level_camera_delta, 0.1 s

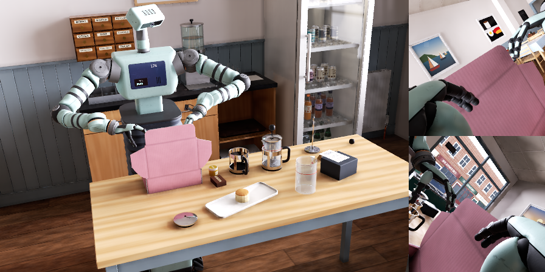R -306 665 1614, 58 81 -3, 78 -57 -25, 75, tips 13 -4 105, 18 83 105, 3 83 105. L -119 675 1692, -37 84 -41, 14 48 86, 75, tips 13 5 105, 18 -82 105, 3 -83 105. Base. Camera 897, -2 38 93, 100 6 0

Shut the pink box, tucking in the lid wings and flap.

R490477498504499485499t500500500i500500500m500500500 L517480500489513507500i500500500m500500500 B500500500
